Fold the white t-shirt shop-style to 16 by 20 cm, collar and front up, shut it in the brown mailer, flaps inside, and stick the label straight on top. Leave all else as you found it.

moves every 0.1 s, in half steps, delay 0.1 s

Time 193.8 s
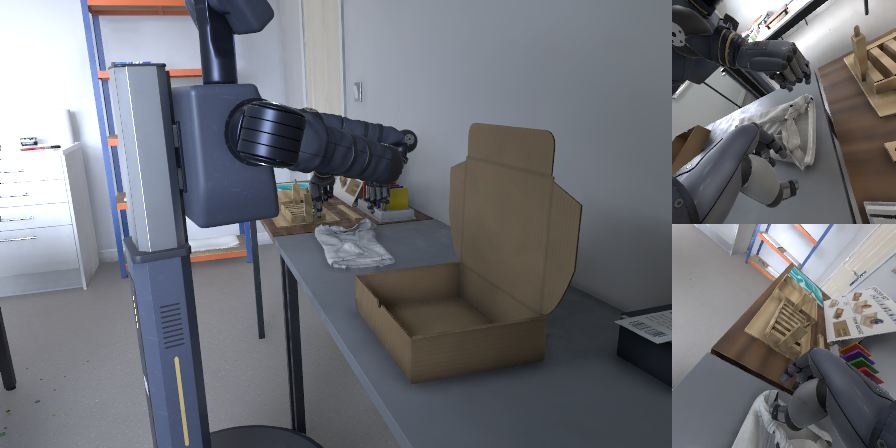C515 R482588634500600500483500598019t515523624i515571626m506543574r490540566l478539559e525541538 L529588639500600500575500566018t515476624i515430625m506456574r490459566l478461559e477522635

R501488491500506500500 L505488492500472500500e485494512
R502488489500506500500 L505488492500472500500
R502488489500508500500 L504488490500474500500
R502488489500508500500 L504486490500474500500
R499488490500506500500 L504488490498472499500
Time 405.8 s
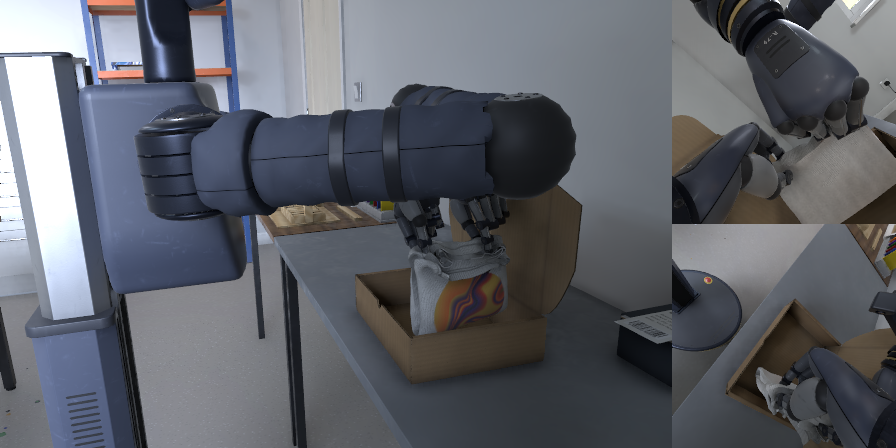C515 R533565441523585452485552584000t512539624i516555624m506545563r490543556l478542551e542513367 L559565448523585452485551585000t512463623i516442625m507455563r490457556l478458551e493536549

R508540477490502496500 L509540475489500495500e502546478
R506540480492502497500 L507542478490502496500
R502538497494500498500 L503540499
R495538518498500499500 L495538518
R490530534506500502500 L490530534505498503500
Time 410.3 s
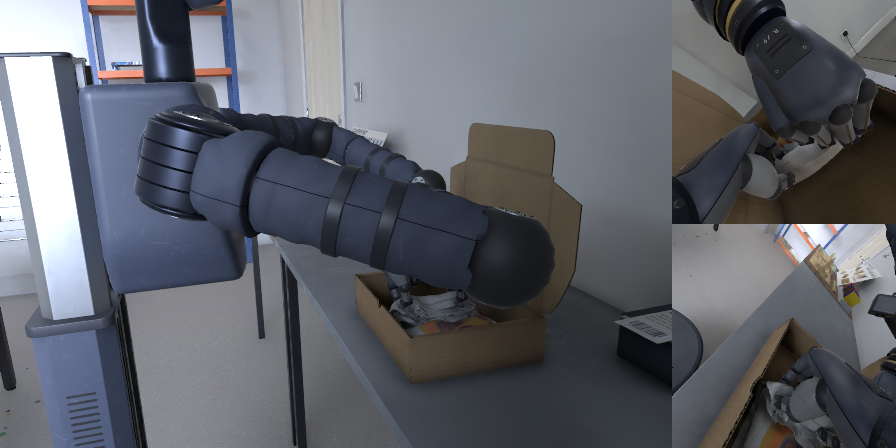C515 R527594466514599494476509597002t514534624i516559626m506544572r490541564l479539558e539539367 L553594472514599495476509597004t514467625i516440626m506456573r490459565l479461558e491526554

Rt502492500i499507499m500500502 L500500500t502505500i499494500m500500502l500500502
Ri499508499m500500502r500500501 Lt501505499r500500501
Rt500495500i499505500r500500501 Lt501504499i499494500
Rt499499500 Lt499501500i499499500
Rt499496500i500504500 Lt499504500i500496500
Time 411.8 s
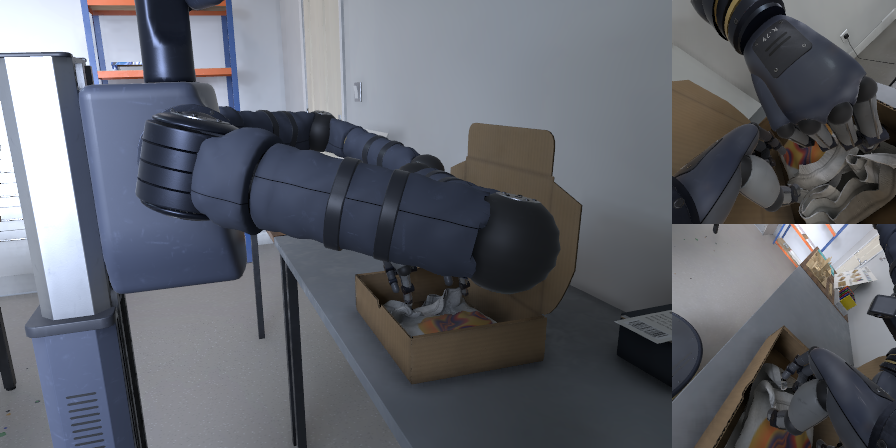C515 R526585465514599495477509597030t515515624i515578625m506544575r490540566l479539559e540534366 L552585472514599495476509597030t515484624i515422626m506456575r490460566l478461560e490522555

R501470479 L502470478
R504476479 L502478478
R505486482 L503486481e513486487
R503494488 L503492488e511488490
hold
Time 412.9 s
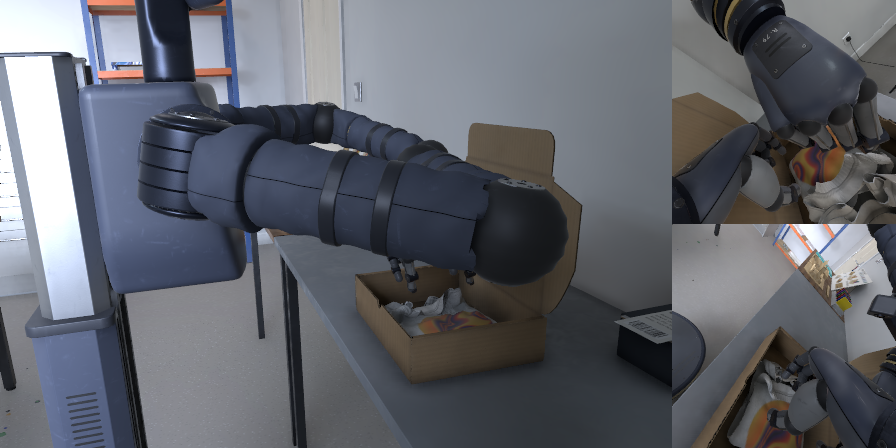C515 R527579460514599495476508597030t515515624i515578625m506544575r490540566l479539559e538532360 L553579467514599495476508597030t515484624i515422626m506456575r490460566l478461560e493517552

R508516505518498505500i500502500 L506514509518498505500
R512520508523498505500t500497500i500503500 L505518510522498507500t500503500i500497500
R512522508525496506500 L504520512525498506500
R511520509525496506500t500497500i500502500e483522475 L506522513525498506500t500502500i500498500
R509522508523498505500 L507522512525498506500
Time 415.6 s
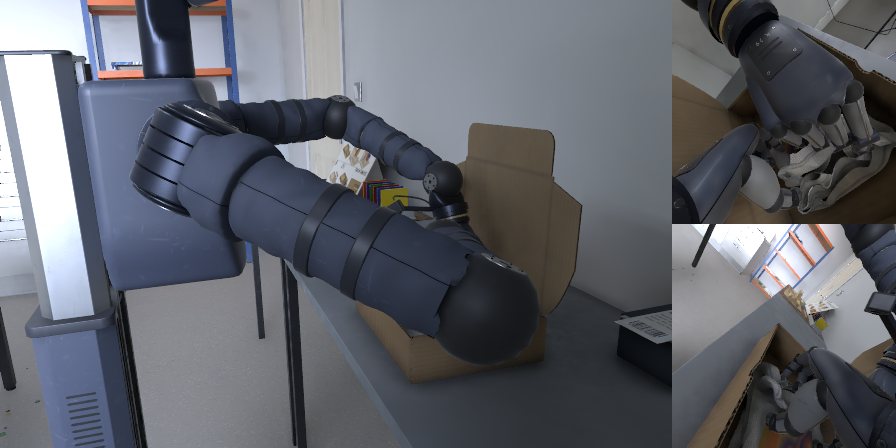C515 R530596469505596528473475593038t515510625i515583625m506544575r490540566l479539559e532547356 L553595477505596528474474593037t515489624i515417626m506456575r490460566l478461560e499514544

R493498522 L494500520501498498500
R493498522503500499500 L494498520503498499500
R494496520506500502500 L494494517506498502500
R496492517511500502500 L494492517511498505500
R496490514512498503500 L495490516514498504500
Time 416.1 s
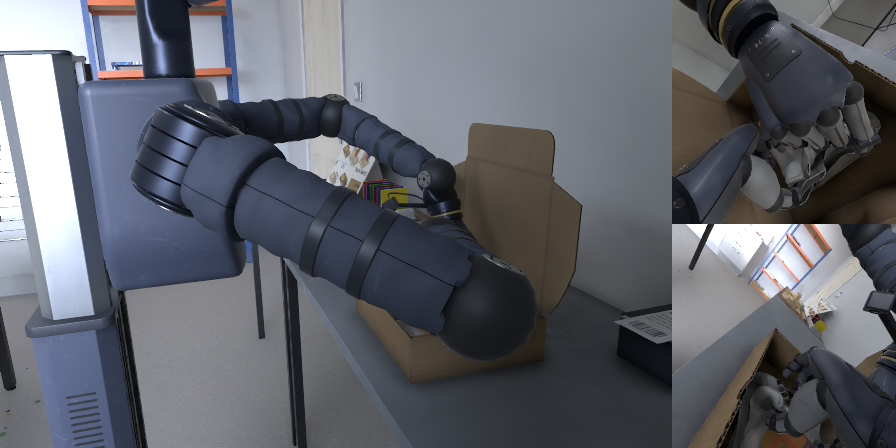C515 R528595475504595531473471592038t515510624i515583625m506544575r490540566l479539559e532549359 L552595483504595531473471592037t515489624i515417626m506456575r490460566l478461560e498512546

R494490513514498504500 L497490512514498504500
R494490510517498504500 L496490510514500504500e512478481
R496490507517498504500 L496490507517500504500
R498490506516498505500 L496488507517498504500
R497490508516498505500 L496490507516498505500
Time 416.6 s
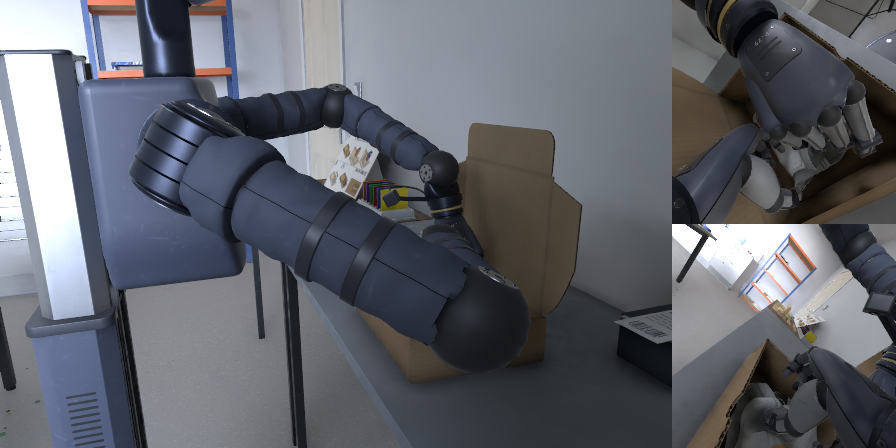C515 R527592478500590544473457586038t515510624i515583625m506544575r490540566l479539559e530552358 L551592486501590545473457586037t515489624i515417626m506456575r490460566l478461560e500507542

R496492510517498504500 L499492509516498505500
R498492511517498504500 L497492508517498504500
R496494510514498504500 L496492510517498504500
R495494511514498504500e487524501 L495492511514498504500
R496496514512498503500 L496494514512498503500
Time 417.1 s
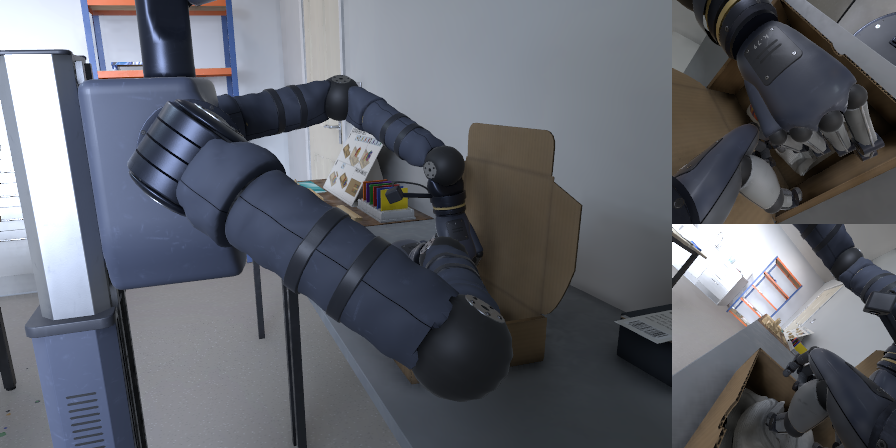C515 R526589481495582557473444578038t515510624i515583625m506544575r490540566l479539559e526559358 L550589489496582558473444578037t515489624i515417626m506456575r490460566l478461560e502503537

R495496516511500502500 L495498516511498502500
R493498519508500503500 L494500520
R493502522504500500500 L494500520504500500500
R493502522503500499500 L493500522e494488506
R493500519 L493500519e492490509
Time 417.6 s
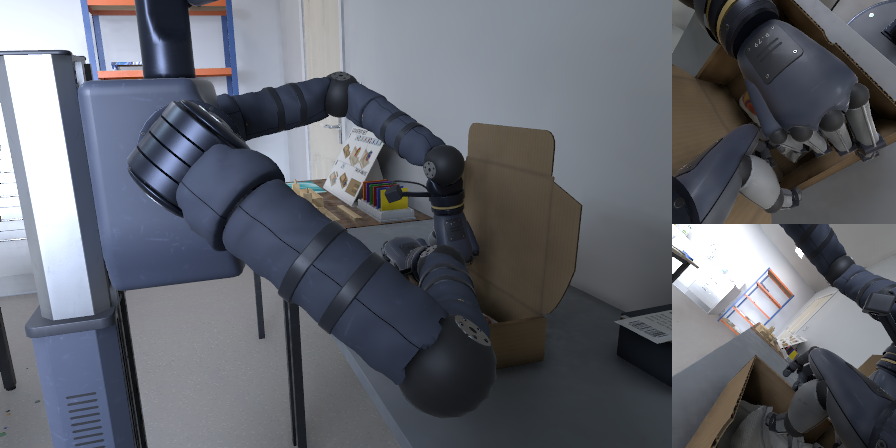C515 R524589487494577563474438574038t515510624i515583625m506544575r490540566l479539559e525564362 L548589494494577563473438574037t515489624i515417625m506456575r490460566l478461560e502501538

R496492514498500499500 L494492513497500501500
R497484508496500500500 L497484508496500500500
R498478503494500498500 L500480504494500498500
R500476500492502497500 L500478500492502497500
R501476498492502497500e528452504 L501476498492502497500
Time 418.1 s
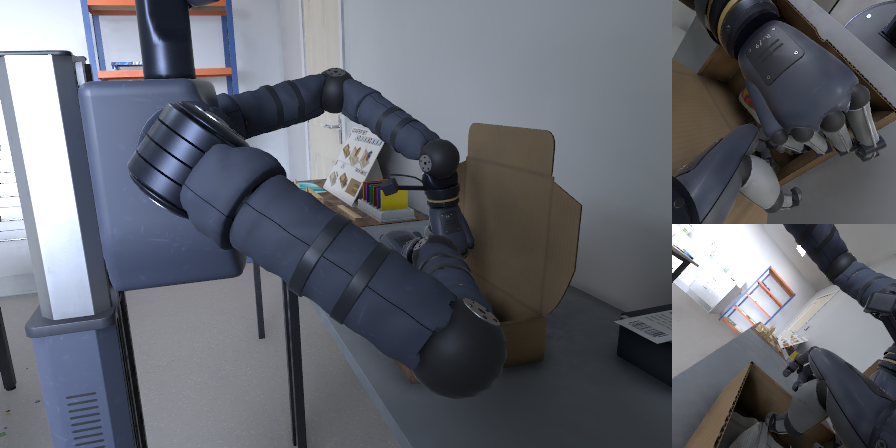C515 R524585489495579560473441576038t515510624i515583625m506544575r490540566l479539559e530557364 L547585497495580560473441576037t515489624i515417626m506456575r490460566l478461560e498500542

R501478498492500497500e524456503 L500476500494500498500
R500482500494500498500e517466504 L500480500494500498500
R499486502496500500500e511478505 L500486500496500500500
R500492500 L500494500497500501500
hold
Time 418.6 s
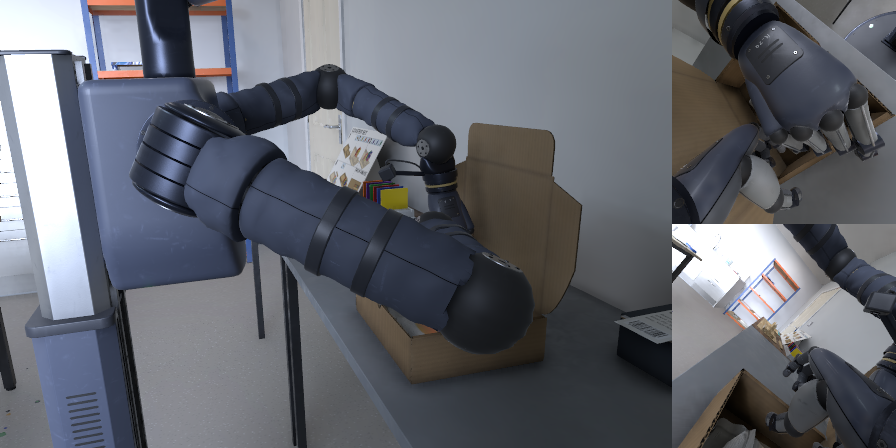C515 R524580489496583556473445579038t515510624i515583625m506544575r490540566l479539559e534549365 L547580497496583556473445579037t515489624i515417626m506456575r490460566l478461560e496498545

L500500500
hold
R500498500498502499500t500501500i500499500
R501492491496506502500i500499500 L496494500498498499500
R504486479493510503500 L493488500496496500500t500498500i500501500
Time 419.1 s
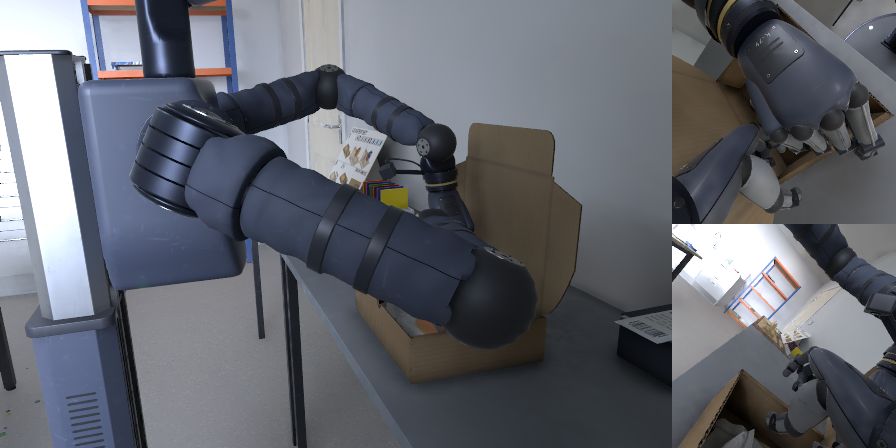C515 R524580488497584555475446581037t515511624i515582625m506544575r490540566l479539559e535547364 L547580497496583555472446580037t515489624i515417626m506456575r490460566l478461560e496498545

R505480465490514505500 L490482501494494498500t500499500
R507474459487518506500 L488478500493492500500
R510470459487520506500t501505500i501495500m500500499r500500499 L488478500493492500500
R511470457487522506500t500502500i500499500r501500500 L487478501493490500500i500501500
R509472456487522506500t500507499i500493499r500500499 L487478501491490499500t500495500i500506500m500500499r500500499l501500499
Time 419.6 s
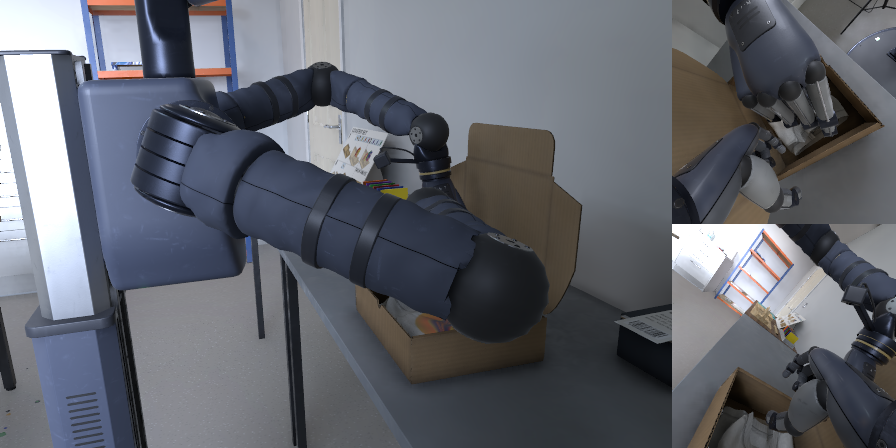C515 R527573477501589545492455589033t515514625i515579625m506544574r490540566l479539559e533542354 L544575497493587549466452581036t515488624i515418626m506456575r490460566l478461560e492496550

R508472458488522507500t500499500i500501500r500500501 L487478501491490499500t501500500i500501500r501500500l501500500
R510476461488520507500i500502500m500500501 L491480504492488497500t501500500
R511480467490518508500t500497500 L491482504492486497500t500501500i500498500
R513486473495518508500 L494486506489482498500r499500500
R512492477496520510500 L496490507489478498500e480494516
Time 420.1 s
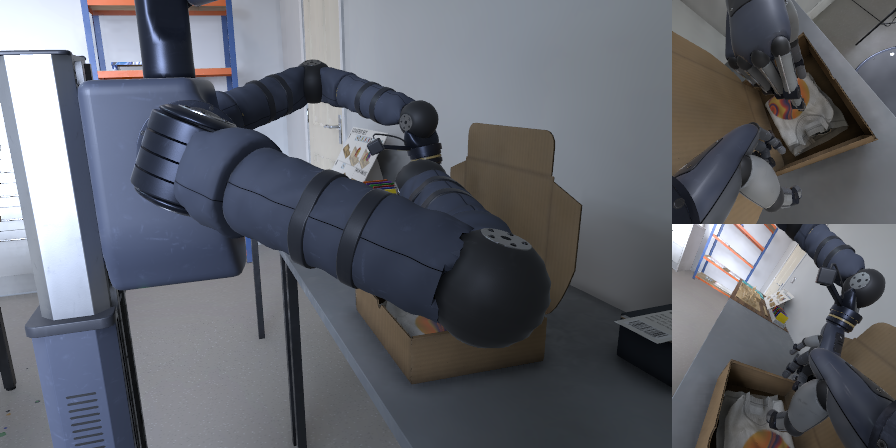C515 R530567467502593537513463592034t515513624i515580625m506544575r490540567l479539559e530539347 L541570497489591540455460579034t515487624i515420626m506456574r490460566l479461560e486495555

R513492480499520509500 L496492507490478496500e483494513
R512492481499518509500 L496490507490478496500e480498516
R515492481497518508500 L494492506489476495500e478496517
R513494483497518508500t500501500i500499500 L496492507489476495500t500499500i500501500e478498517
R512494481499518509500 L496490507490478496500
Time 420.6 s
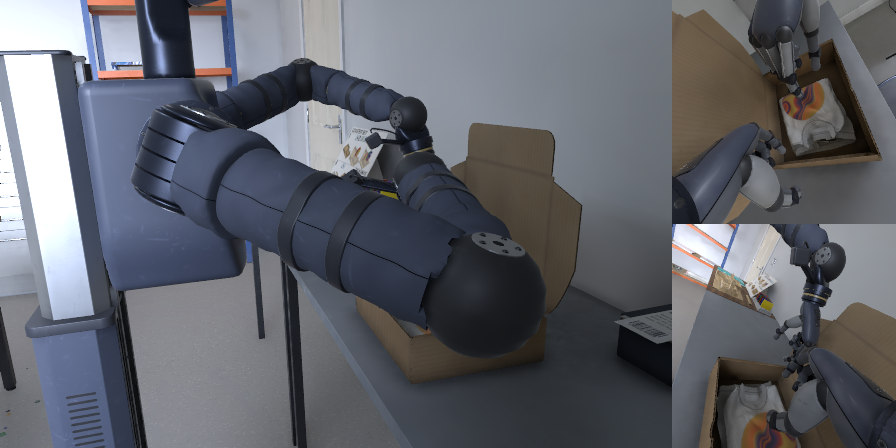C515 R533565461501594535533467588033t515513624i515580625m506544575r490540567l479539559e527538343 L540567499485595528436469571033t515486624i515420626m506456574r490460566l479461560e480494559

R513492480499518509500 L496490507490478496500
R513492480499518509500 L494490506490478496500
R513494480497518508500 L494492506488478497500
R513494480497518508500 L496492507488476497500
R515492481499518509500 L496492507490476496500
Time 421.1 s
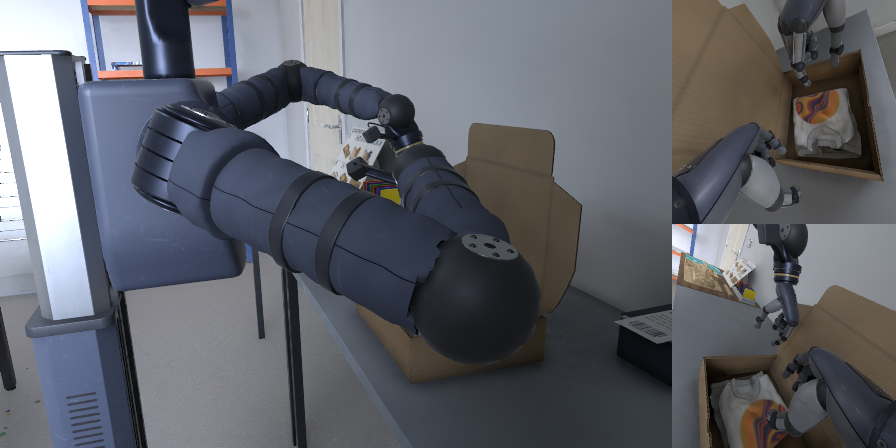C515 R537563455499594534550471581032t515514624i515579625m506544575r490540567l479539559e525537339 L539565500483598514421478558033t515486624i515421626m506456574r490460566l479461560e474494564

R515492481499520509500 L496490507490478496500
R513492480497520508500t500501500i500499500 L494490506490478496500t500499500i500501500
R513494480497518508500e495486490 L493492507490478496500e476496511
R513492480499518509500 L493492507489478495500e476496511
R513492480499518509500 L494492506489476495500
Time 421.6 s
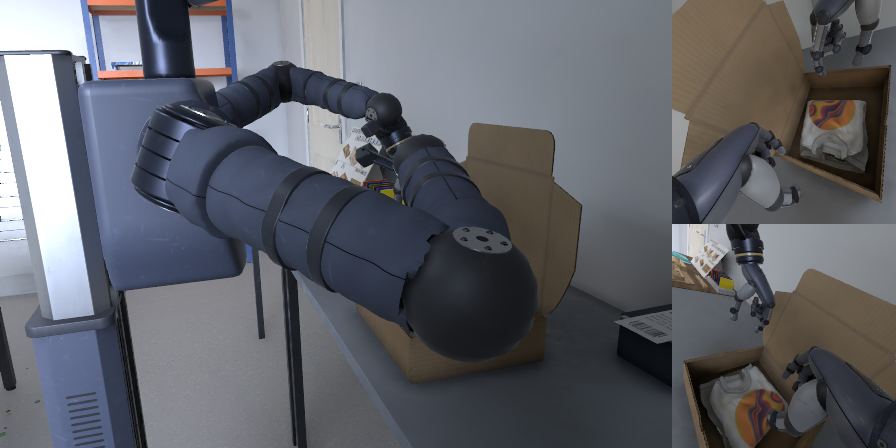C515 R541561450497594533567477571031t515515624i515579625m506544575r490540567l479539559e523535336 L537563501485599501410486541031t515485624i515421626m506456574r490460566l479461560e468494568

R513492480497518508500 L496492507490476496500
R515492481497518508500 L494492506490478496500
R515494481499518509500 L493490507489478495500
R513494480499520509500 L493490507488478497500
R513492480499520509500t500501500i500499500 L494492506489478498500t500499500i500501500
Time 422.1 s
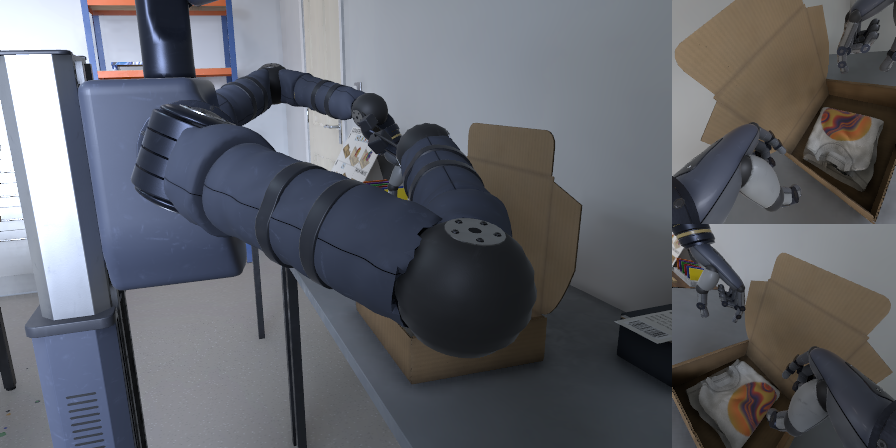C515 R544559444495594533580484558031t515515624i515578625m506544575r490540567l479539559e522533334 L536560503490599487402493521031t515485624i515421626m506456574r490460566l479461560e461496571

R515492481497518508500i500499500 L494492506490478496500
R516494479497518508500i499500500 L496492507490476496500
R513492480499518509500i500501500 L494492506490476496500
R513492480499518509500i501500500 L492492505490478496500e482500505
R513492480497518508500i501500500 L491492506490478496500
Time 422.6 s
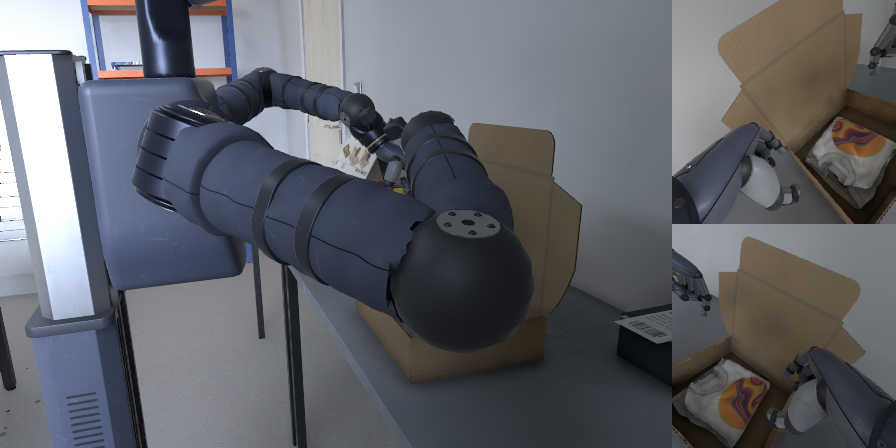C515 R548557438493594533590492543030t515515624i515578625m506544575r490540567l479539559e521531333 L534558504498597477400498499030t516484624i515422626m506456574r490460566l479461560e456497573

R513492480497518508500 L493492507489478495500
R515494481499520509500 L494492506489478495500
R513494483499518509500t500501500i500499500 L494494506489478498500
R511494483498514506500 L495494504492480497500
R509496486498512503500 L496496502494486498500
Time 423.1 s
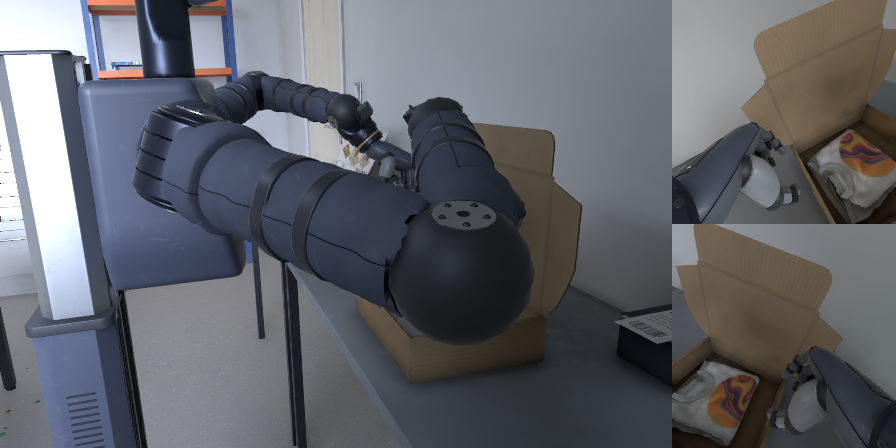C515 R552555433492594533596499527030t515516624i516578625m506544575r490540567l479539559e521529332 L533556505507594468402500478030t516484624i515422626m506456574r490460566l479461560e451499575

Ri499500500
R500498500 L499498502500498500500
hold
hold
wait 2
L499502497
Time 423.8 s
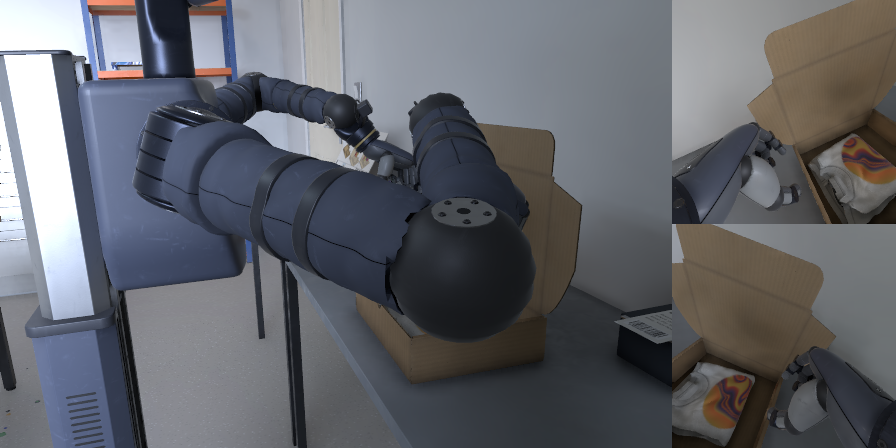C515 R552555432492594532597500524029t515516624i515578625m506544575r490540567l479539559e521529332 L533555505508594467403500475030t516484624i515422626m506456574r490460566l479461560e451499575

hold
hold
hold
B496500501
B483500501
B469500500
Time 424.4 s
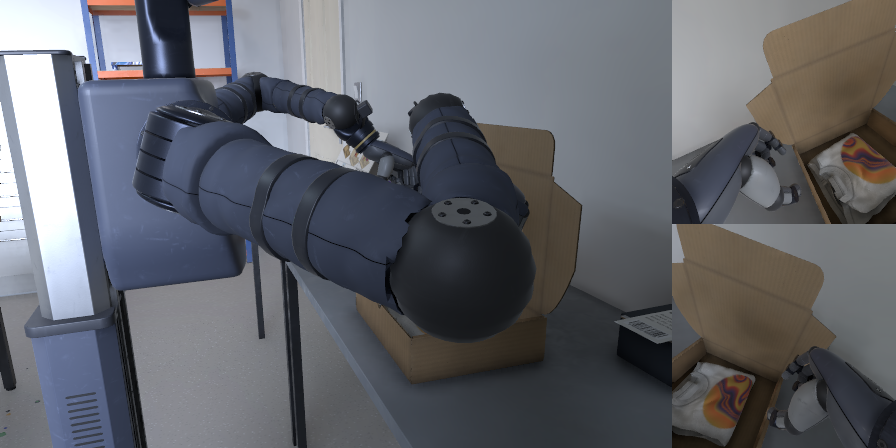C515 R551555432492594532597500525029t515516624i515578625m506544575r490540567l479539559e518529331 L532556505508594467403500475030t516484624i515422626m506456574r490460566l479461560e448499574

B463500499
B468500499
B481500500
R512506503501500503500
hold
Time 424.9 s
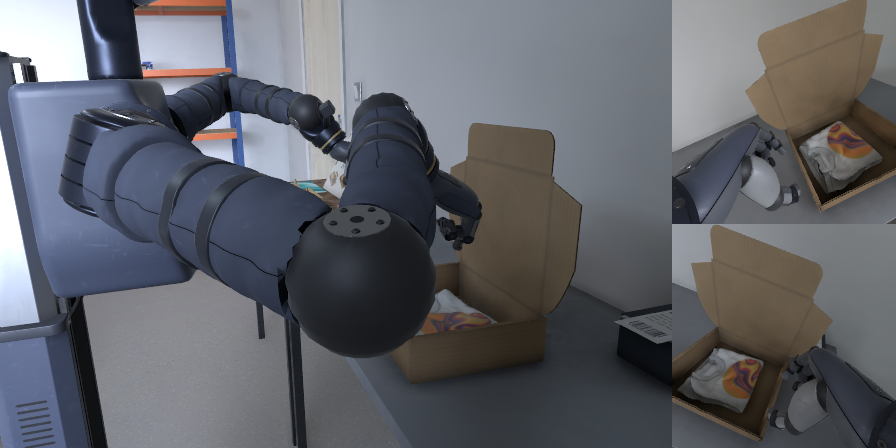C515 R535554428493594533597499525029t515516624i515578625m506544575r490540567l479539559e505529328 L516555500509594467403501475030t516484624i515422626m506456574r490460566l479461560e435499571

hold
hold
hold
hold
hold
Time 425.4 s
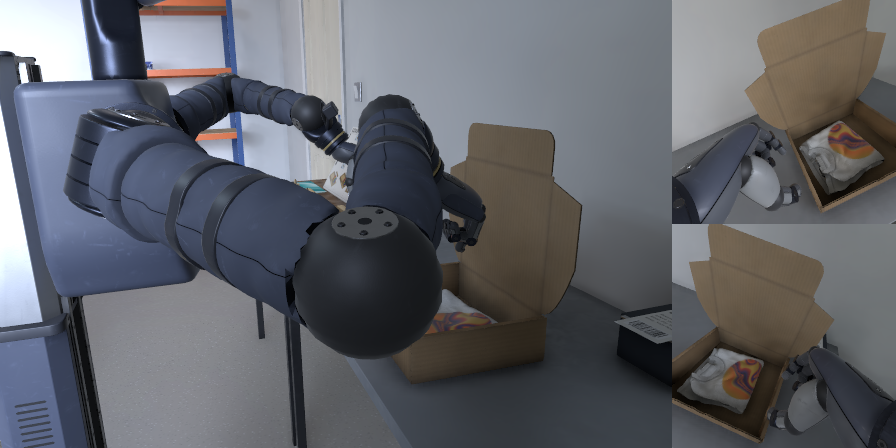C515 R536555428492594533597500525029t515516624i515578625m506544575r490540567l479539559e506529328 L517555501509594467403500475030t516484624i515422626m506456574r490460566l479461560e435499571

hold
hold
L500498496497502501500
L504500493493502503500e503512502
L507502493491504504500e502522504
